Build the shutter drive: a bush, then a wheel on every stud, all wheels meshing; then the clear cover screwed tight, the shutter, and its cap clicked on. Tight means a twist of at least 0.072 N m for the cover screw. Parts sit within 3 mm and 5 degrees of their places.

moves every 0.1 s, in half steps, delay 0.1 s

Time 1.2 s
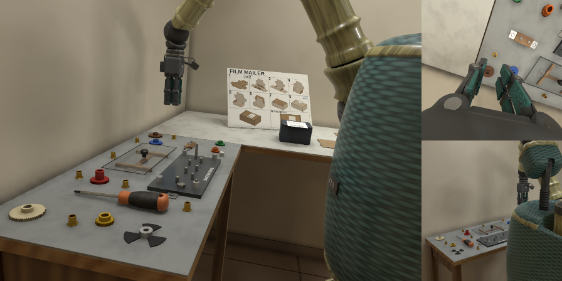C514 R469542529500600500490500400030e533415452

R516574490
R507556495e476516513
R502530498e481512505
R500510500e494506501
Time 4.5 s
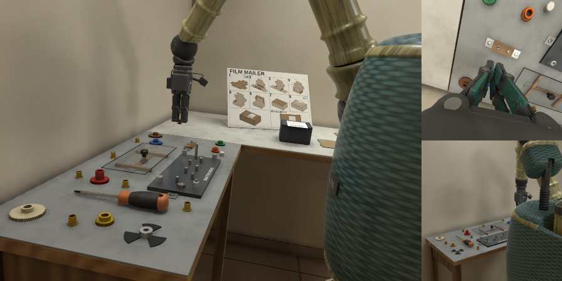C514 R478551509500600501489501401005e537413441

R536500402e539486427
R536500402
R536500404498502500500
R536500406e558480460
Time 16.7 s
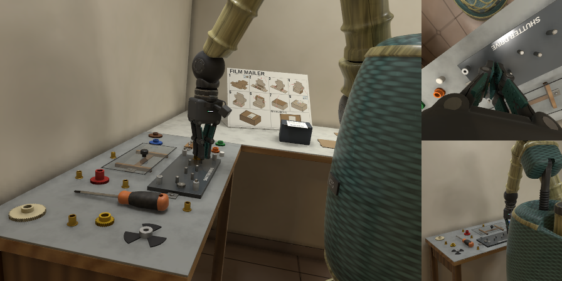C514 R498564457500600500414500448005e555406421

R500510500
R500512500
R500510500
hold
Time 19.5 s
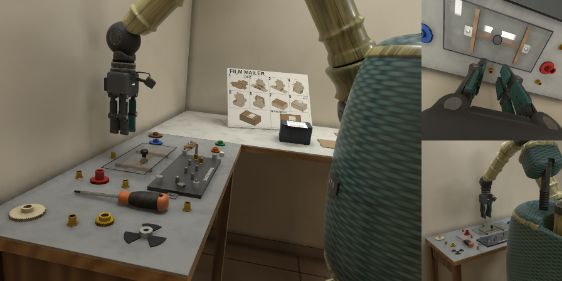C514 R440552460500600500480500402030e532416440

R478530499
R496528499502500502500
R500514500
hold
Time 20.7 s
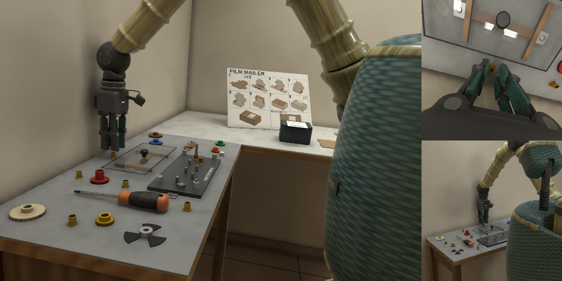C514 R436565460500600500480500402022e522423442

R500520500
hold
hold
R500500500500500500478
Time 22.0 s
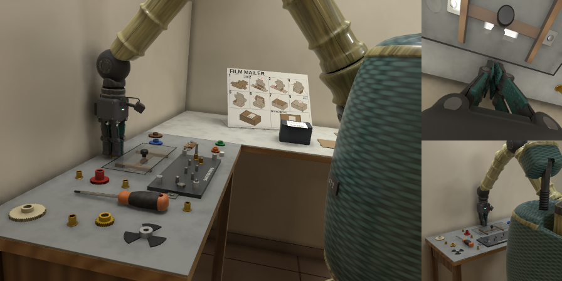C514 R436568460500600500480500402005e520425442

R512426498
R533436495
R558454490
R579476485
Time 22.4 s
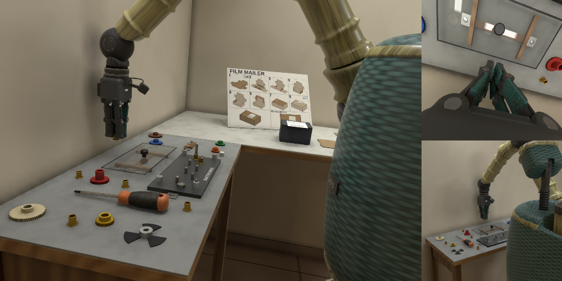C514 R439554460500600500480500402005e529418441

R593490483
R600498482e563466485
R600500482498498498500e563468485
R598500482e565472487
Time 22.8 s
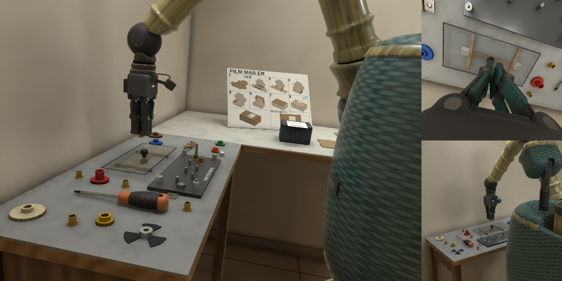C514 R459551456499600500480500402005e544409438

R598502482e566474489
R596502482e564476491
R589508483
R568526488
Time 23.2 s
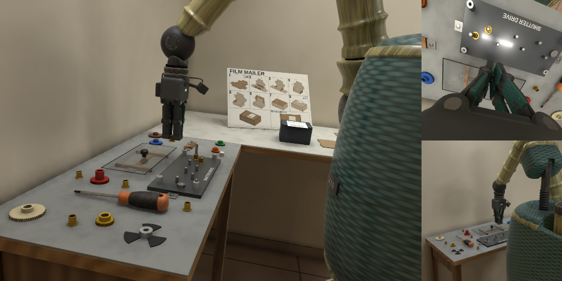C514 R480551453499600500481500402005e559403436

R544544492
R519544497
R504534499
R500518500
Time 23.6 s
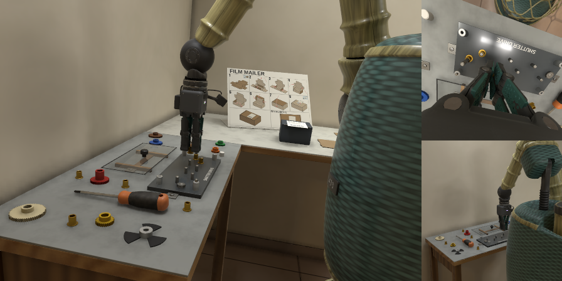C514 R491559451500600500481500402005e559403436

R500506500
hold
hold
hold
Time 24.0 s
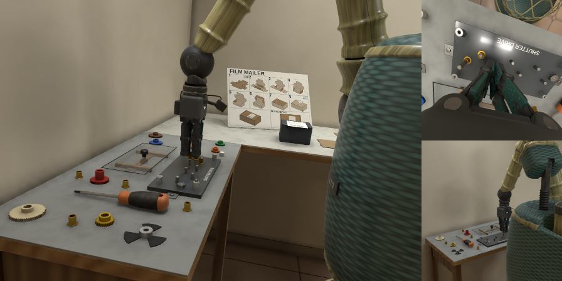C514 R491561451500600500481500402005e557403437

R498502498
R498504498
R500508498
R500510498
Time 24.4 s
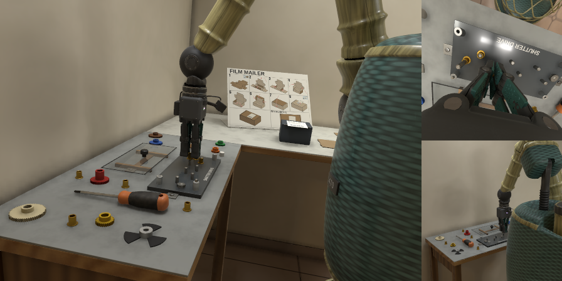C514 R491562451500600500481500402005e556404436

R500510500
R500512500
R500512500
R500510500
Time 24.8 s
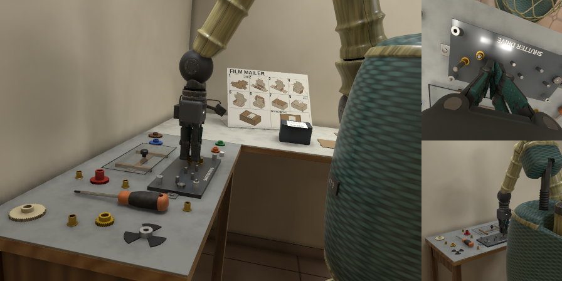C514 R491564451500600500481500402005e554405437

R500510498
R500510498
R500506500
hold
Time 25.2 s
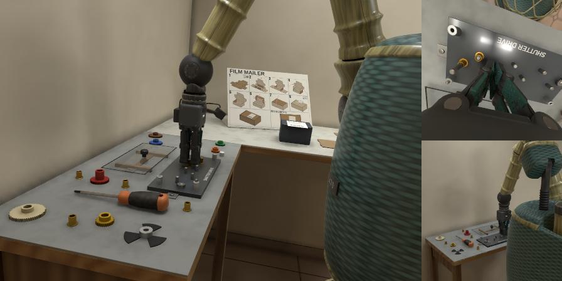C514 R491566450500600500481500402005e552405437

R500502500
hold
R500500500
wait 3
R500500500500500500510
R500500500500500500508
hold
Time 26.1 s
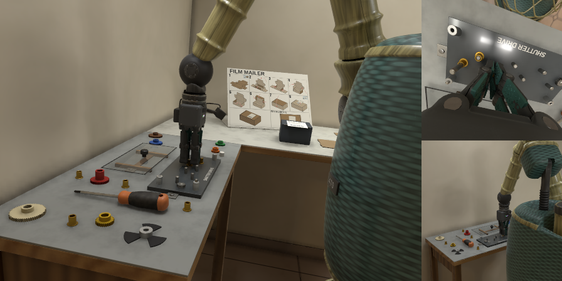C514 R491566451500600500481500402005e552405438

hold
hold
R500484498
R500466498500500500516
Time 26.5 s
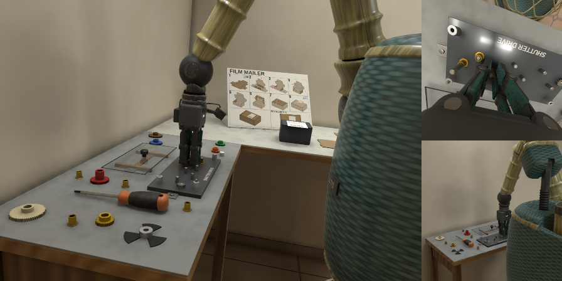C514 R491566451500600500481500402014e552405438

R493444495
R479430489
R453442477
R426468465
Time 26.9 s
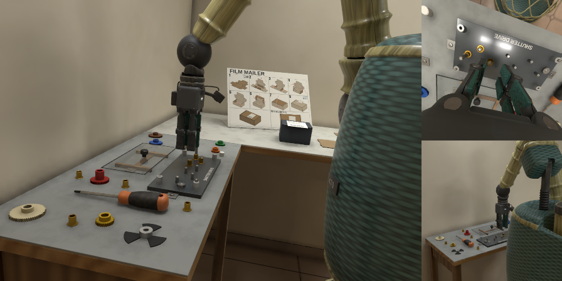C514 R488553449500600500481500402030e561402435

R407490456
R402498451500500500500
R404500452
R402500451
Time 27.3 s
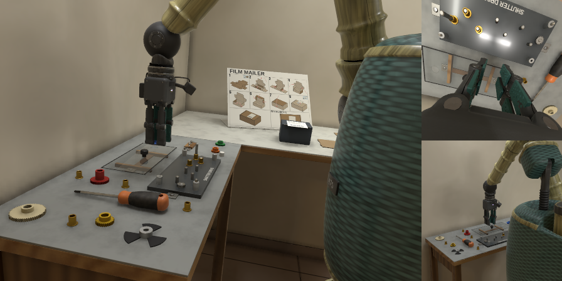C514 R468551439501600500481500402030e553406428

R402502451
R402500451
R404500452e440536495
R406500454e439536503
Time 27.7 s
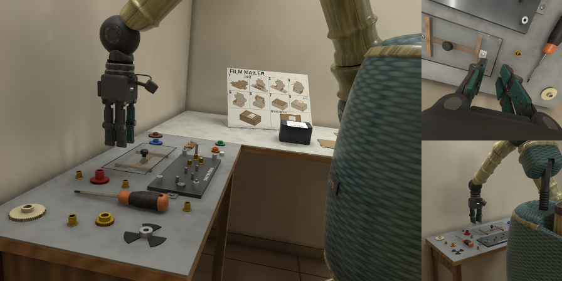C514 R449551430501600500481500402030e539413422

R417506462e446536496
R432512466e453534491
R459524478e463526505
R483534493e470516524
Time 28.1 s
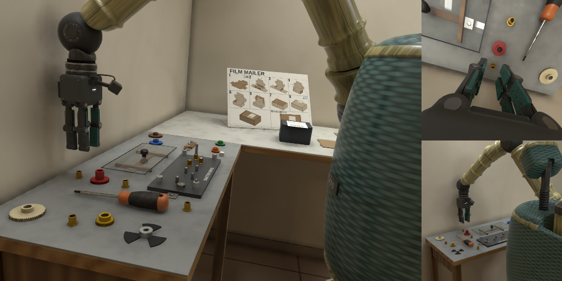C514 R431552420501600500481500402030e527422421

R496526499e484508526
R500510500e496502514
Re502500502
hold
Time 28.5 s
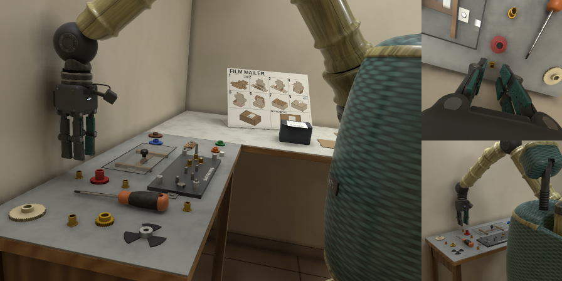C514 R429557419500600500481500402030e523424425

R500500500500500500492
R500510500
R500522500
R498536500
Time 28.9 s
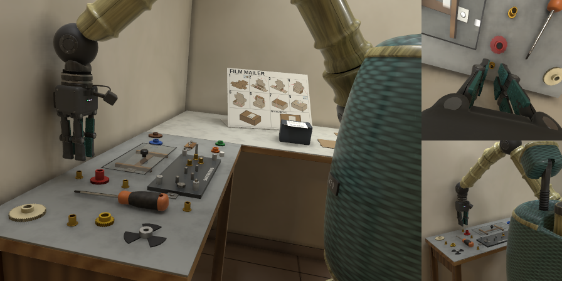C514 R429559419500600500481500402022e522424425

R500546500
R500542498
R500530500
R502516500
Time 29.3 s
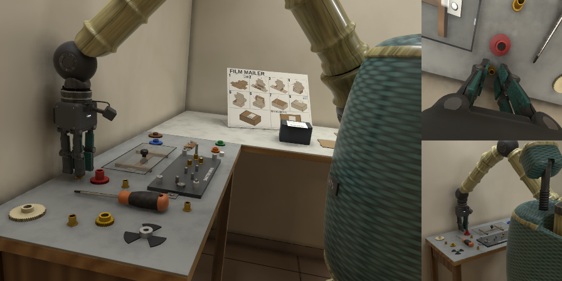C514 R428567419500600500481500402022e518428424

R500506500
hold
R500498500502500500478
hold
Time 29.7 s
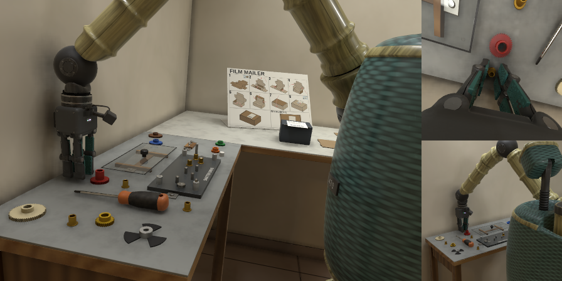C514 R428569419500600500481500402022e517429424

hold
hold
hold
hold
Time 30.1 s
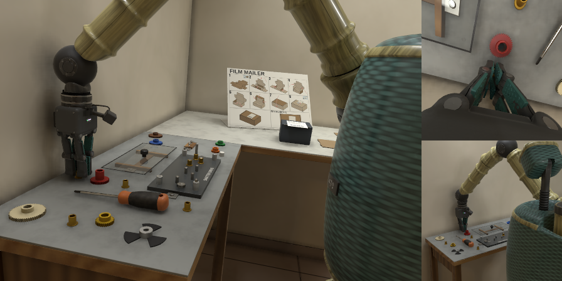C514 R428569419500600500481500402005e517429424

R500482500
R502462500
R508436501
R518424503
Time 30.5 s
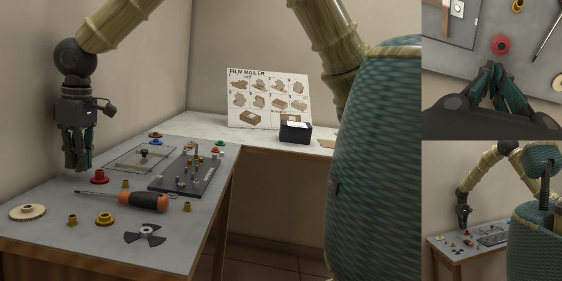C514 R429563419500600500481500402005e519427424

R541436512498502500500
R566458520
R585480527500502500500
R597494528500504498500
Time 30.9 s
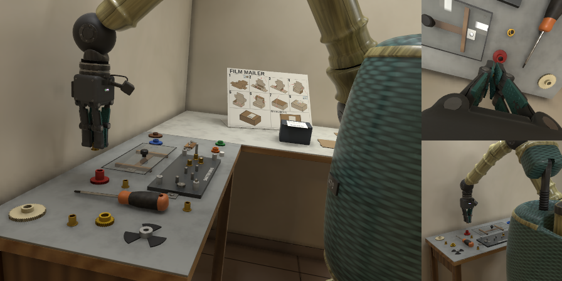C514 R439551423499600500480499402005e531418426

R599500529500504498500
R599500531
R601500531500504498500
R601500531
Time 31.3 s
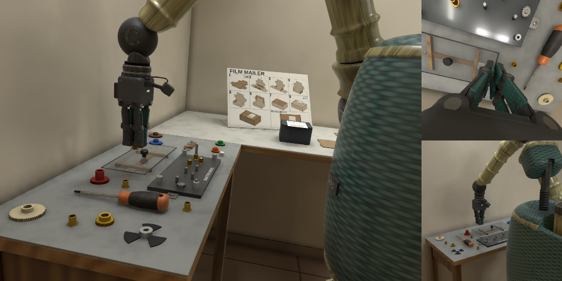C514 R461551429499600500478500402005e545409429

R599500529500504498500
R599500529
R595500530500502500500
R589506529
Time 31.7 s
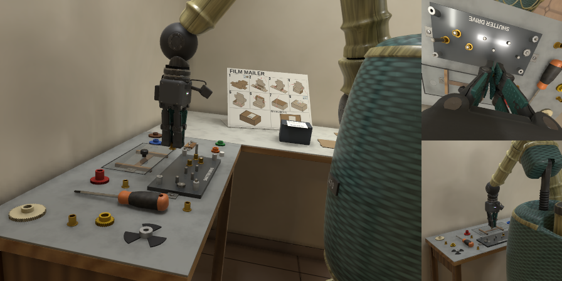C514 R483551436500600500475499403005e560403433

R570524520500502498500
R545542513
R521546505
R506536503
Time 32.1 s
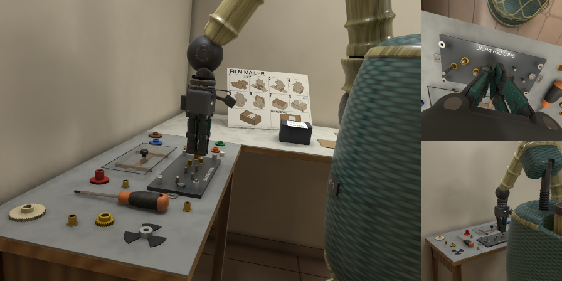C514 R496558440500600500474500403005e566401437

R502520500
hold
hold
hold
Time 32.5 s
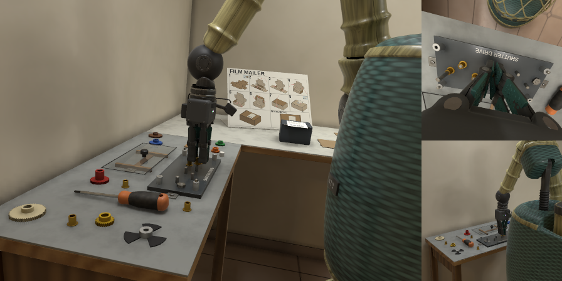C514 R497561440500600500474500403005e562402437

R498500500
R496502497
R498506498
R500510498
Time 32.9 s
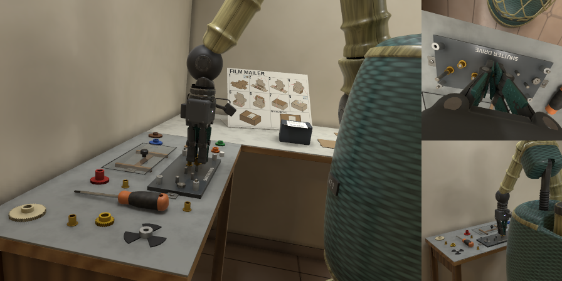C514 R496562440500600500474500403005e561402437

R500510500
R500510500
R500510500
R500510500
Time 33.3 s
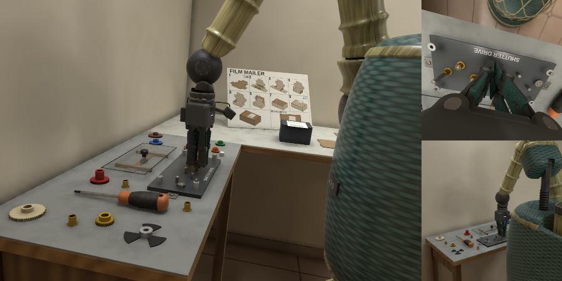C514 R496564440500600500474500403005e559403437

R500510500
R500512498
R500508498
hold
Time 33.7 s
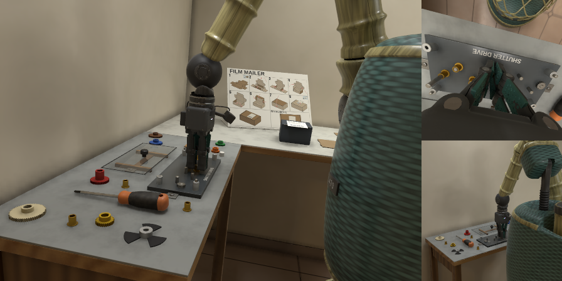C514 R496566440500600500474500403005e556404437

R500502500
hold
hold
R500500500
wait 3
R500500500500500500510
R500500500500500500508
hold
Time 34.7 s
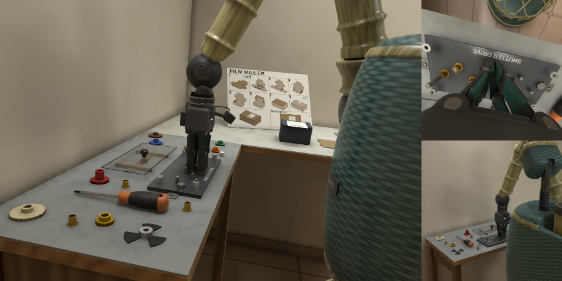C514 R496566440500600500474500403007e556404437

hold
R500494500
R500480500
R498460498500500500516
